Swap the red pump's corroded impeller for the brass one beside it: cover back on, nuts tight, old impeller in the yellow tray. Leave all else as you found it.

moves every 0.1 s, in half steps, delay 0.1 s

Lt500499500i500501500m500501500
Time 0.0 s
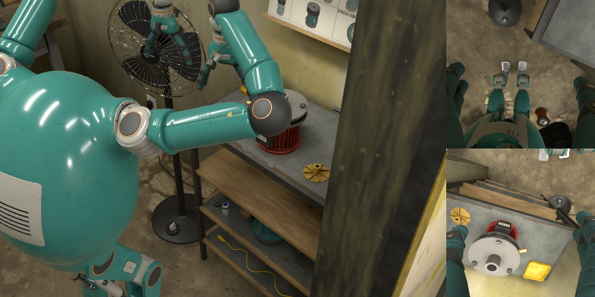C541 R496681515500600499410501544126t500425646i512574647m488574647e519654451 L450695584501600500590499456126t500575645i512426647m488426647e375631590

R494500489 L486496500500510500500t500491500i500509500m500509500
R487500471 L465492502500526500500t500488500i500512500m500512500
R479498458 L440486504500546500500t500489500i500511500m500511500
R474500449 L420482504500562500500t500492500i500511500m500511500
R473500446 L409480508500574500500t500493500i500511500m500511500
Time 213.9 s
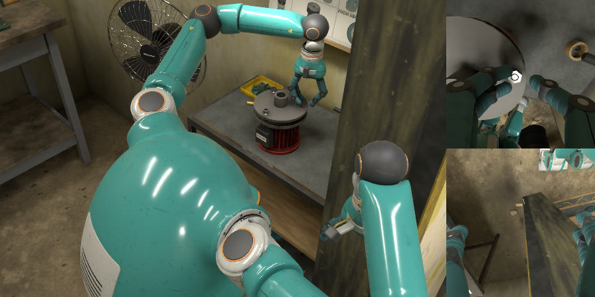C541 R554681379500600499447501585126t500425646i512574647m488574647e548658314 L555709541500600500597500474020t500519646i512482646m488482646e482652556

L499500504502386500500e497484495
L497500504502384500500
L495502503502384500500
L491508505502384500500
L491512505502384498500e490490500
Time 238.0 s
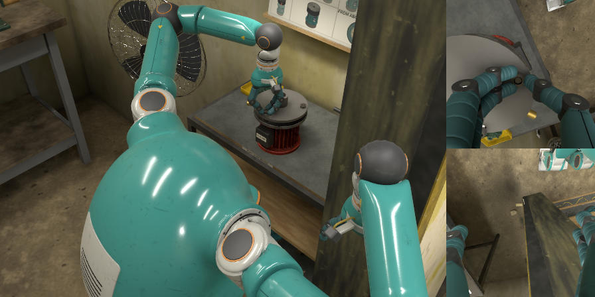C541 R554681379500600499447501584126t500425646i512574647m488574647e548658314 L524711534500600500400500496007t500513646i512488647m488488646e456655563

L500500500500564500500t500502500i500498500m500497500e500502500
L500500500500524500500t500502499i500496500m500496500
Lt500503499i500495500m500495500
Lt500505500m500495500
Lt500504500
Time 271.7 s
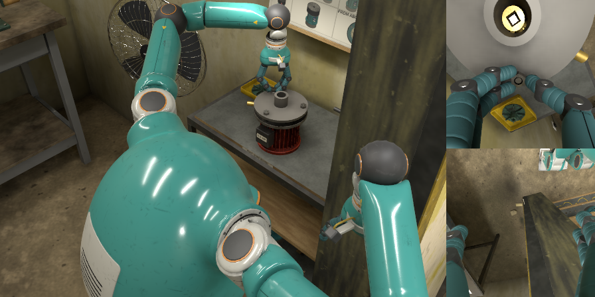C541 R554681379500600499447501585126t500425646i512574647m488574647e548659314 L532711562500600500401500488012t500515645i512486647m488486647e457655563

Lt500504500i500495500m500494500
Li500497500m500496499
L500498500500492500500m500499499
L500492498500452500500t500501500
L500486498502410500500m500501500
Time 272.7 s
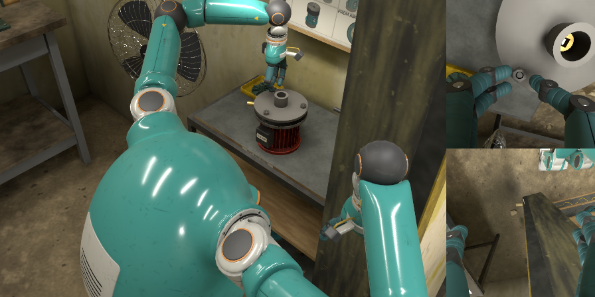C541 R554681379500600499447501584126t500425646i512574647m488574647e548658314 L532708562500600500474500404020t500519645i512482647m488482646e458652562

L504498501502388500500
L504500501502386500500e503492496
L504500501502388500500
L502500502502388498500
L502500502500388498500e499488496
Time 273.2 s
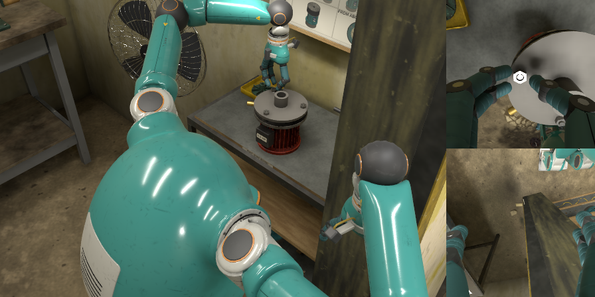C541 R554681379500600499447501585126t500425646i512574647m488574647e548659314 L533708562500600500571500430020t500519645i512482647m488482646e459651562

L502500502500388500500
L502498502502388500500
L499502504502388500500
L499500504500388500500
L500504500500388500500e499490496
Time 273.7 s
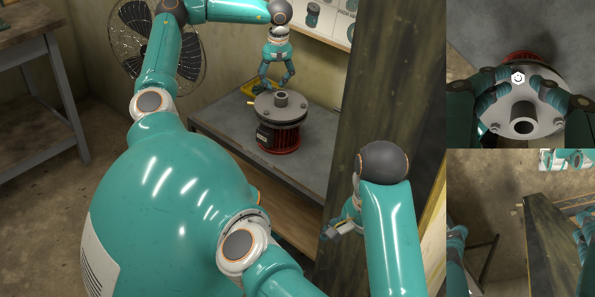C541 R554681379500600499447501584126t500425646i512574647m488574647e548658314 L533708563500600500596500527020t500519645i512482647m488482646e459649561

L501508496502386500500
L499512496502388500500
L498514500500396500500t500496500i500504500m500504500
L498510502500434500500i500505500
L500504502500476500500t500496500i500505500m500505500
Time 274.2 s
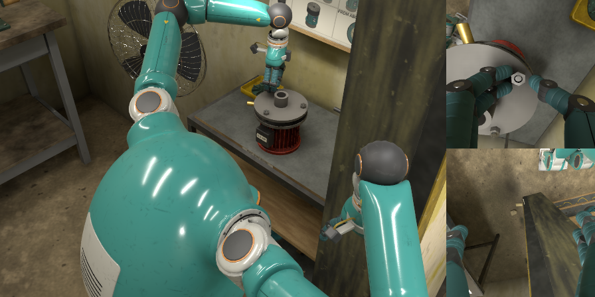C541 R554681379500600499447501585126t500425646i512574647m488574647e548659314 L533711563500600500537500593015t500516645i512484647m488484646e459648561

L500500500t500496500i500505500m500505500
Lt500496500i500500499m500505500
Lt500496500i500499499m500499500
Lt500498499i500504499m500501499
Lt500496497i500507498m500504498
L500500500500508500500t500496498i500508498m500506498
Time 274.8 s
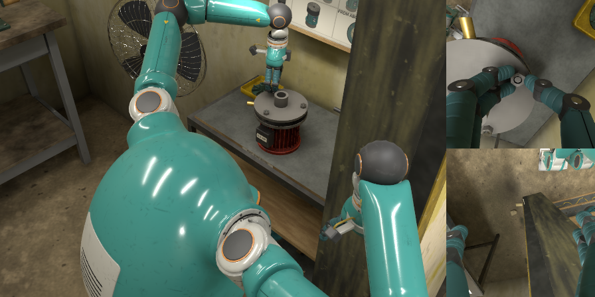C541 R554681379500600499447501584126t500425646i512574647m488574647e548658314 L533711563500600500536500593009t500513645i512486647m488487646e459648561

L502500498500548500500t500495498e502496498
L502500498500590500500i500505499
L502500498500608500500m500503499
L502500498498612500500m500504499
L503500496498612500500t500494498i500506498
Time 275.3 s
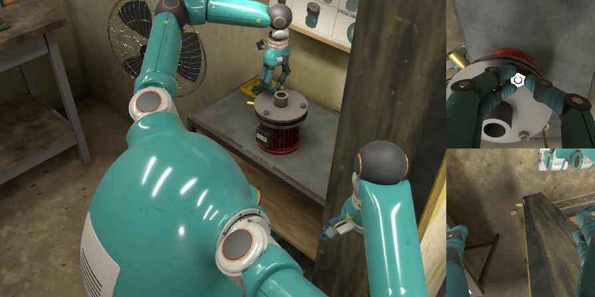C541 R554681379500600499447501584126t500425646i512574647m488574647e548658314 L533711562500600500591500542008t500513645i512487647m488488646e459649561

L503500496500614500500t500495498e502502500
L501500496500614500500t500495498m500505498
L501500496498612500500t500494497i500507497m500506497
L500500498498612500500
L498500498498614500500t500493497i500508497e496504501
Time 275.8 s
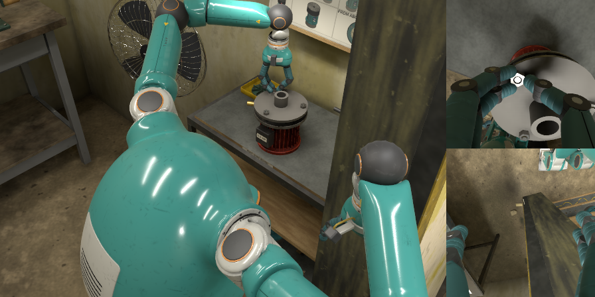C541 R553681379500600499447501584126t500425646i512574647m488574647e548658314 L533711561500600500581500442007t500512644i512487647m488488646e459651562

L498500498500612500500m500506498
L498500498500612500500t500495498i500506498
L498500498498614500500t500496499m500505499
L498500500498614500500t500495498m500506498e498504502
L498500500498612500500t500494498i500507498
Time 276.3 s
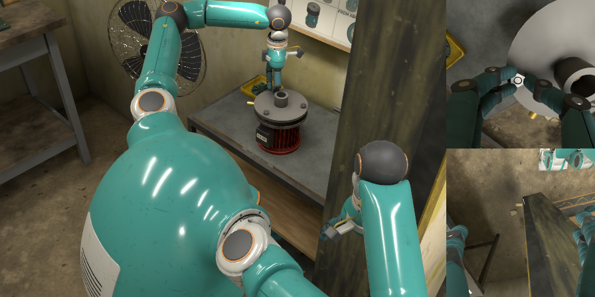C541 R553681379500600499447501584126t500425646i512574647m488574647e548658314 L532711561500600500489500401007t500512645i512488646m488488646e458653562

L498500500500614500500t500493497
L498500500500614500500
L498500500498614500500t500495498i500505498m500505498e500502500
L500500500498612502500t500498499i500502499m500502499
L500500500500604500500t500501500i500499500m500499500
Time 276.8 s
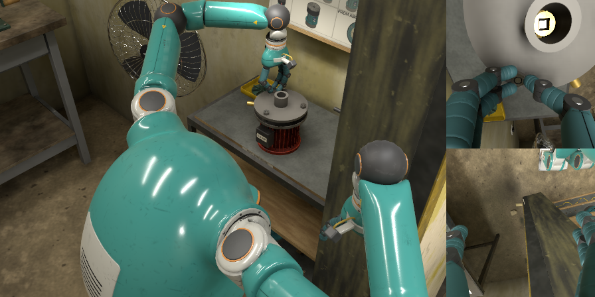C541 R554681379500600499447501584126t500425646i512574647m488574647e548658314 L532711562500600500408500461007t500513645i512488647m488488646e457654563

L500500500500566500500t500502500i500498500m500498500
Lt500503500i500496500m500496500
L500500498500504500500t500504500i500496500m500496500
Lt500503500m500496500
Li500498500
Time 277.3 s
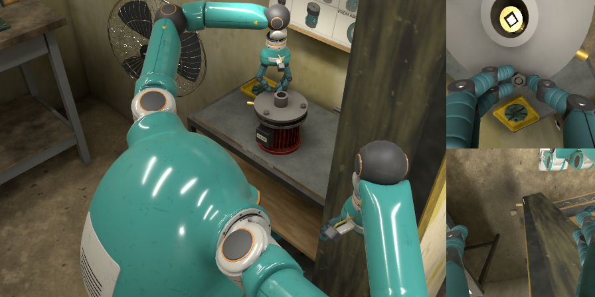C541 R554681379500600499447501585126t500425646i512574647m488574647e548658314 L532711562500600500400501490017t500517645i512483647m488483646e457655563

L500500500500492500500
L500494500500452500500i500499500
L500486498500410500500t500501500e503488494
L500486500500392500500e503484494
L501490504502388500500e503490496
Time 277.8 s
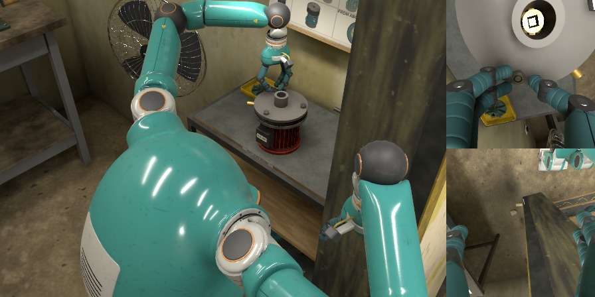C541 R554681379500600499447501585126t500425646i512574647m488574647e548658314 L532709561500600500421500439019t500518645i512482647m488482646e457653563

L501496504500388500500e503490496
L502498500500388500500t500501501
L502498498502388500500
L504502501502388500500
L504500503502388500500
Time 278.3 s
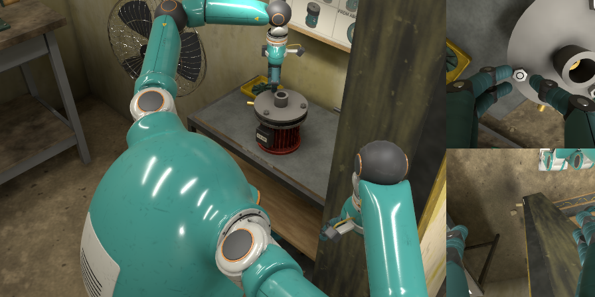C541 R554681379500600499447501584126t500425646i512574647m488574647e548658314 L532709562500600500514500401020t500519646i512482647m488482646e458651562

L504500503500388500500e503492496
L502498500500388498500
L502498500502388500500
L502500502502388500500
L501500504500388500500e501490496
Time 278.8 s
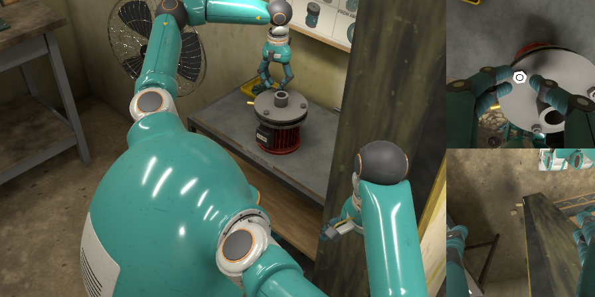C541 R554681379500600499447501585126t500425646i512574647m488574647e548659314 L533709562500600500593500463020t500519646i512482647m488482646e459650561

L499500504500388500500
L500500502502388500500
L500504500502388500500
L501508496502388500500e501490496
L500512498500388500500e501490496
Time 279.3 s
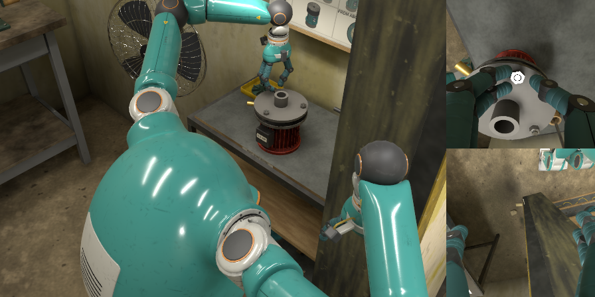C541 R554681379500600499447501584126t500425646i512574647m488574647e548658314 L533709563500600500578500562020t500519646i512482647m488482646e459648561

L498514500500394500500t500495500i500505500m500504500e498494498
L498512502500434500500t500494500m500505500
L500504500502476500500t500494500i500506500
L500500500t500494500i500503500m500505500
L500500500500500500500t500499500i500500499m500505500
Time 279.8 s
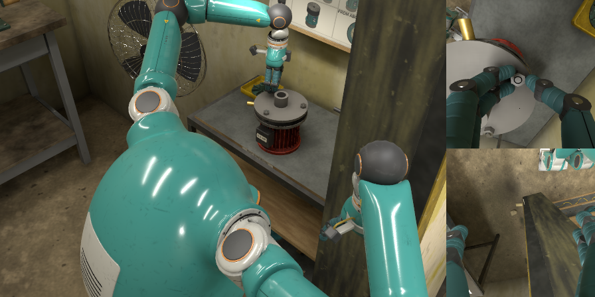C541 R553681379500600499447501584126t500425646i512574647m488574647e548658314 L533711563500600501538500593011t500514646i512486647m488486647e459647560

Lt500499499i500500499m500506500
Lm500507499
Lm500507499
Lt500498499m500503499
Lt500494498i500503499m500504498
Lt500491497i500506498m500506497
Lt500490496i500507497m500508496
L500500500500508500500
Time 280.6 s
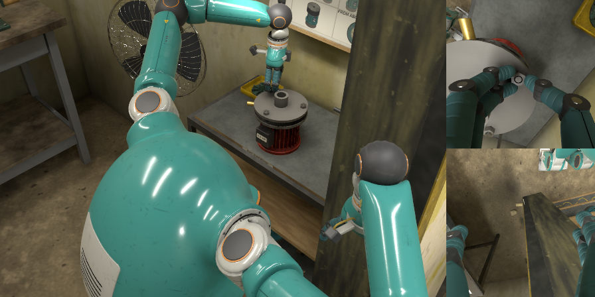C541 R554681379500600499447501585126t500425646i512574647m488574647e548658314 L533711562500600500538500592007t500512645i512486646m488490647e459647560

L500500500500546500500t500494498i500505499m500506498
L502500498500588500500i500504499
L502500498498606500500
L502500498498612500500e502502500
L500500498500612500500
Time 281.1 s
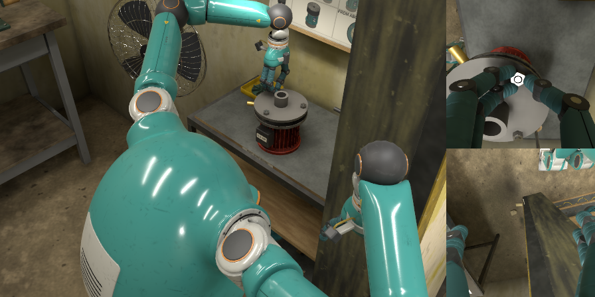C541 R554681379500600499447501584126t500425646i512574647m488574647e548658314 L533711562500600500586500550007t500512646i512486646m488490647e459649561

L501500496500610500500
L500500498498612500500
L500500498498612500500
L498500498500612500500e498504502
L498500498500612500500t500494497i500506498m500507497
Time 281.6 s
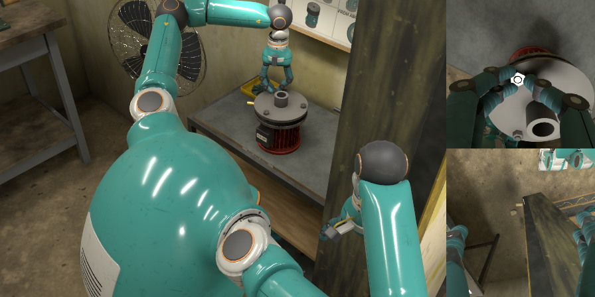C541 R553681379500600499447501584126t500425646i512574647m488574647e548658314 L533711561500600500587500450007t500512646i512486646m488490647e459651562

L500500498498612500500i500505498
L498500498498612500500
L498500498498612500500e498500500
L498500498500610500500t500493497i500506498
L500500500500610500500
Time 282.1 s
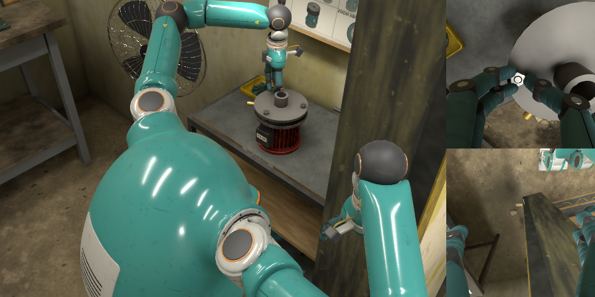C541 R553681379500600499447501584126t500425646i512574647m488574647e548658314 L532711561500600500501500400007t500512645i512486646m488490647e458652562

L498500500498612500500t500492497i500507498m500508497
L500500500498612500500
L500500500498612500500t500494498i500505498m500506498e500502500
L500500500498612500500t500498499i500501499m500502499
L500500500500604500500t500501500i500499500m500499500
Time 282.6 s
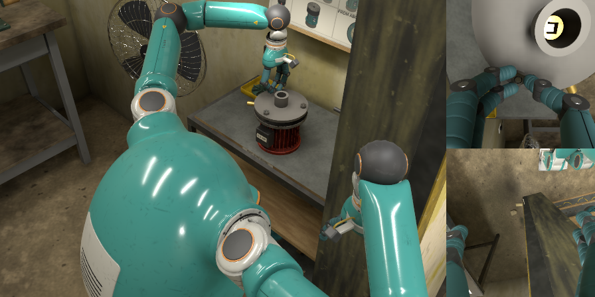C541 R554681379500600499447501585126t500425646i512574647m488574647e548659314 L532711562500600500414500449007t500512646i512487646m488490647e457654563

L500500498500566500500t500502500i500498500m500498500
Lt500503500i500497500m500496500
Lt500504500i500495500m500495500
Lt500504500i500495500m500492500
Lt500503500i500498500m500493500
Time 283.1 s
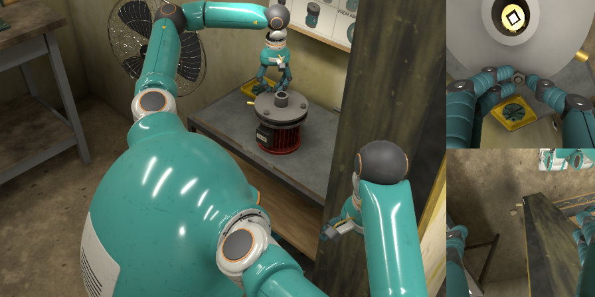C541 R554681379500600499447501585126t500425646i512574647m488574647e548659314 L532711562500600500401500486016t500517646i512482646m488485647e457655563

L500500500500494500500m500495499
L500494500500454500500t500501500i500501500m500499500
L500488498500412500500m500501500e503490496
L500486500500392500500m500502500e503484494
L501490504502390500500
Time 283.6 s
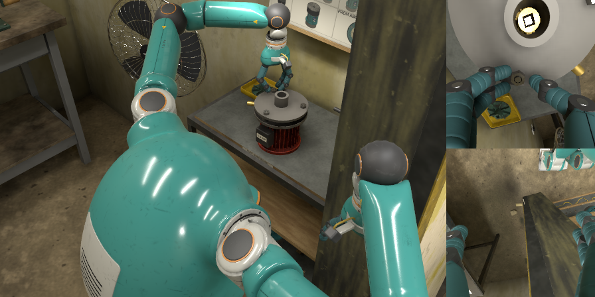C541 R554681379500600499447501584126t500425646i512574647m488574647e548658314 L532710561500600500416500446021t500519646i512481646m488481647e457653563

L501496504502388500500
L502498500500388500500
L502500498500388500500e505492497
L504500501502390500500
L504500501502390500500
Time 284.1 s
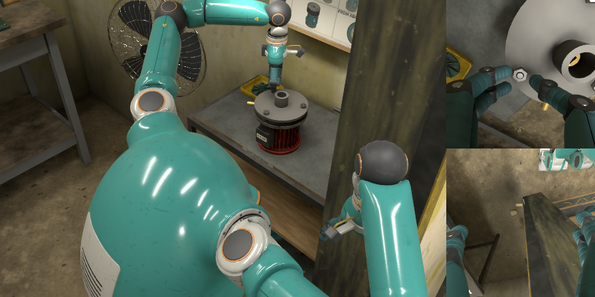C541 R554681379500600499447501584126t500425646i512574647m488574647e548658314 L532709562500600500505500400020t500519646i512482646m488482647e458651562

L504500503500388500500
L502500502500388498500e501490496
L502500502502388500500
L502500502502388500500
L502500502502388500500
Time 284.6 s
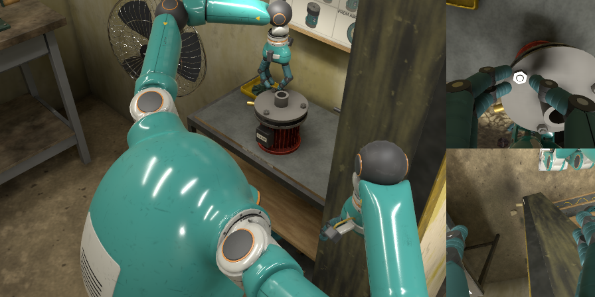C541 R554681379500600499447501585126t500425646i512574647m488574647e548659314 L533709562500600500589500455020t500519646i512482646m488482647e459650561

L499500504500390500500e497488495
L499500504500390500500
L499498504502388500500
L498500502502388500500
L498500502502388500500
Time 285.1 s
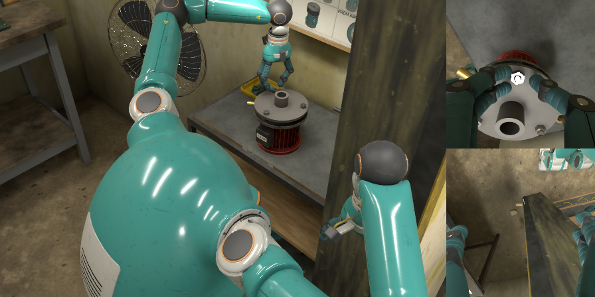C541 R554681379500600499447501584126t500425646i512574647m488574647e548659314 L533709563500600500584500555020t500519646i512482646m488482647e459648561

L497500504500388500500e497488495
L498500502500388500500
L498500500502390500500
L497506495502388500500
L497508493502388500500
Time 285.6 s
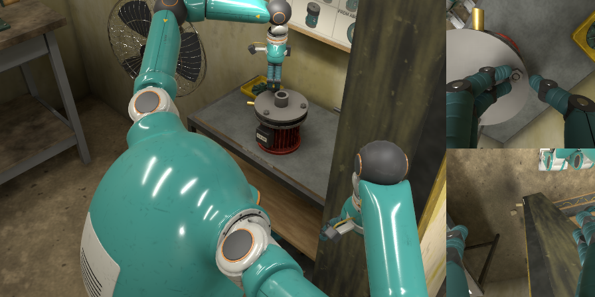C541 R554681379500600499447501584126t500425646i512574647m488574647e548658314 L532709563500600500495500600020t500519646i512482646m488482647e458646560

L499510496500388500500e499490496
L498512498500396498500t500495500i500504500m500504500
L498508498500434500500t500494500m500505500
L500504500500476500500i500504500m500505500
L500502500t500494500i500504500m500505500
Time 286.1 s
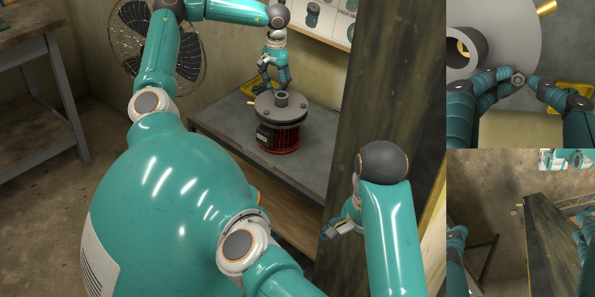C541 R554681379500600499447501584126t500425646i512574647m488574647e548658314 L532711562500600500424500565013t500515646i512485646m488485647e458645559

Lt500494500i500499500m500505500
Lt500498499i500501500m500501500
Lt500496497i500504498m500503498
Lt500493496i500507498m500506497
L500500500500508500500t500494497i500505498m500505498
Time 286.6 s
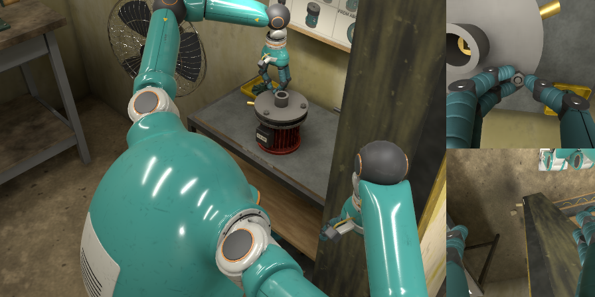C541 R554681379500600499447501585126t500425646i512574647m488574647e548658314 L532712562500600500424500565008t500512645i512486646m488487646e458645559

L502500500500548500500i500504499
L502500500500592500500
L504500501500612500500i500503499e502506502
L504500501498614500500t500493498
L504500499498616502500t500494498
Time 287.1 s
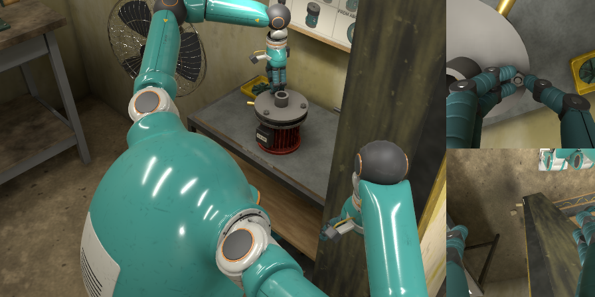C541 R554681379500600499447501585126t500425646i512574647m488574647e548658314 L532712563500600500492500600007t500512645i512487646m488488646e458646560

L504500499500618500500t500493497i500504499
L504500499500616500500t500492497m500505498e502502500
L503500496500616500500i500505498
L503500496498616500500t500492497m500506498
L501502496498616500500
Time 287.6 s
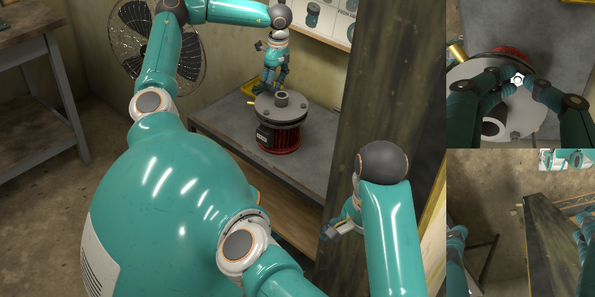C541 R554681379500600499447501584126t500425646i512574647m488574647e548659314 L533711562500600500585500553007t500511645i512487646m488488646e459649561

L501502496500616500500e502506502
L501500496500614500500
L499500496498616500500
L499502496498616500500e500506502
L498502498500618500500
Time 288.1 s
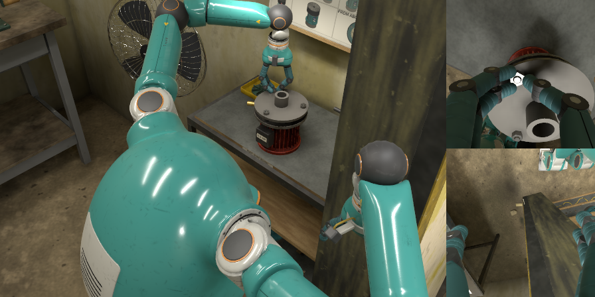C541 R554681379500600499447501584126t500425646i512574647m488574647e548659314 L533712561500600500586500450006t500511645i512487646m488488646e459650562

L496500497500618500500
L496500499500614500500
L498502500500616502500e498504502
L498502500498616502500
L498502500498616500500
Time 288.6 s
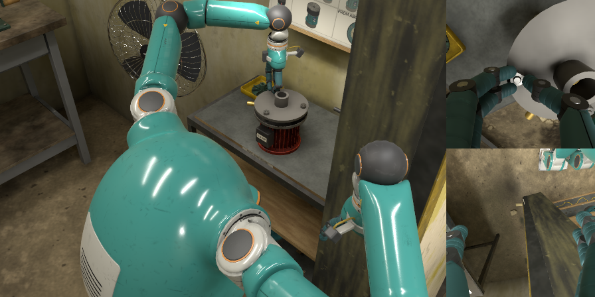C541 R553681379500600499446501584126t500425646i512574647m488574647e548658314 L532711561500600500495500400006t500510645i512487646m488488646e458652562

L498502502498616500500e494504501
L498500502500616500500t500495498i500504499m500505498
L500502502500616500500t500498499i500501499m500502499
L500502502498610500500t500501500i500499500m500499500
L500502500498568500500t500502500i500498500m500497500
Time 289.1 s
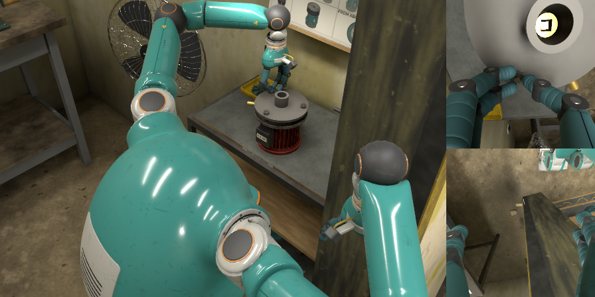C541 R553681379500600499447501584126t500425646i512574647m488574647e548658314 L531712562500600500410500457007t500512645i512486646m488488646e457655563

L502502498500524500500t500503500i500497500m500496500
Lt500504500i500496500m500494501
Lt500504500m500495501
L500498498i500499500m500496500
L500478500t500502500i500502500
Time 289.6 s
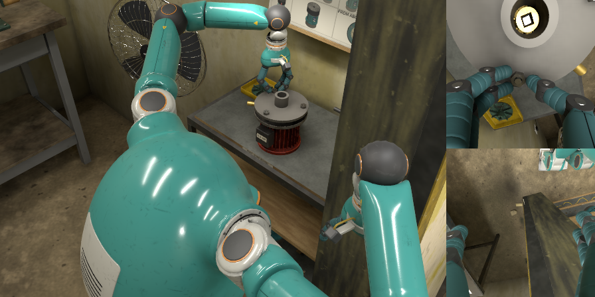C541 R554681379500600499447501585126t500425646i512574647m488574647e548658314 L532712561500600500406500467017t500516645i512481646m488483646e457655563

L504456499500492500500t500506500i500499500m500495500e503480492
L518446489500462498500i500497500e520472489
L534448478502430498500
L546466471503412496500t500502500i500497500
L550488470503402494500
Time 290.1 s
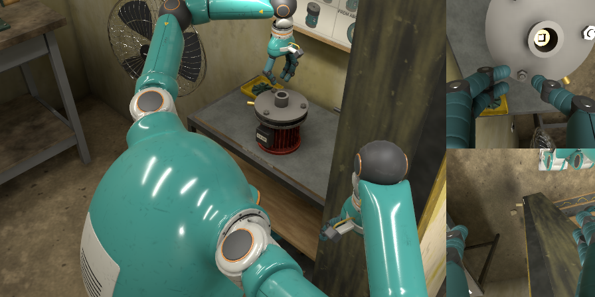C541 R554681379500600499447501584126t500425646i512574647m488574647e548658314 L538700557502600501430502429026t500522645i512479646m488478646e464649561

L550498470503398494500
L550500468501396494500e548484482
L553500467501398492500e544480479
L552500469502396490500e544484479
L550500468500396490500e544488479
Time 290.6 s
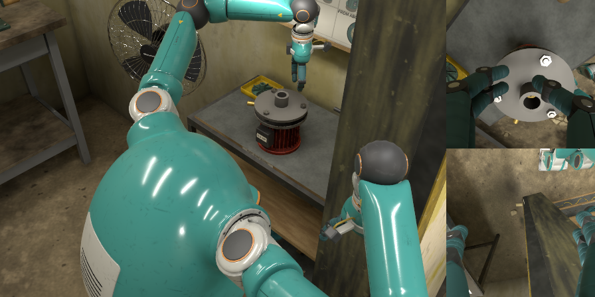C541 R554681379500600499447501585126t500425646i512574647m488574647e548659314 L552699549505600505519504402027t500523645i512478646m488478646e476646556

L550500468498396489500e541486477
L550500468498398489500
L550502468498398489500
L550500468496398487500
L550500468496396487500
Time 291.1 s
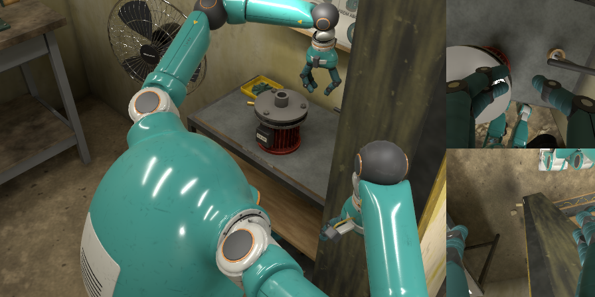C541 R554681379500600499447501585126t500425646i512574647m488574647e548659314 L566699540508599508591496460027t500523645i512478646m488478646e489643549

L550500468494398487500
L552500469495398485500e541488463
L550502470495400485500e539486460
L548504470495404485500
L537512476494424489500
